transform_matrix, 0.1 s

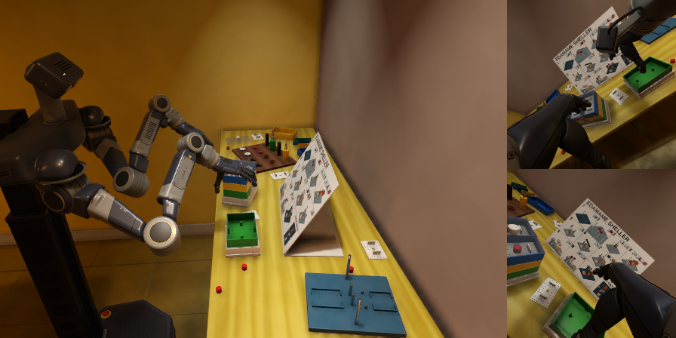R 574 -88 196, 14 4 -99, 99 5 14, 96, tips 15 -18 120, 21 111 122, 4 113 122, -13 113 118, -28 110 98. L 451 98 245, 0 0 -100, -99 15 0, 96, tips 15 12 123, 21 -106 124, 4 -106 125, -12 -107 122, -28 -104 102. Base. Camera 429 -1104 795, 18 87 -46, 98 -22 -2
right matrix: -0.056 0.989 0.137 0.574 0.998 0.051 0.042 -0.088 0.035 0.139 -0.990 0.196; gripper: 0.096; thumb: 0.015 -0.018 0.120; index: 0.021 0.111 0.122; middle: 0.004 0.113 0.122; ring: -0.013 0.113 0.118; little: -0.028 0.110 0.098
left matrix: -0.152 -0.988 0.003 0.451 -0.988 0.152 -0.002 0.098 0.002 -0.003 -1.000 0.245; gripper: 0.096; thumb: 0.015 0.012 0.123; index: 0.021 -0.106 0.124; middle: 0.004 -0.106 0.125; ring: -0.012 -0.107 0.122; little: -0.028 -0.104 0.102
base: 0.000 0.000 0.000

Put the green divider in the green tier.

right matrix: -0.135 0.982 0.133 0.571 0.990 0.128 0.053 -0.063 0.035 0.138 -0.990 0.230; thumb: 0.015 -0.018 0.119; index: 0.021 0.115 0.120; ring: -0.012 0.113 0.118
left matrix: -0.152 -0.988 0.000 0.452 -0.988 0.152 0.000 0.098 0.000 0.000 -1.000 0.243
